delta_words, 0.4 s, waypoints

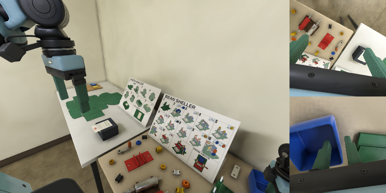R 467 520 249, -1 100 -1, -53 -1 -85, 28. L -197 149 297, 0 100 0, -80 0 60, 110. Base. Head 37 25. Camera 1380, 0 42 91, 100 0 0

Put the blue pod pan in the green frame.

R down 8 tipaway 0 L right 0 tipaway 0 B500500500
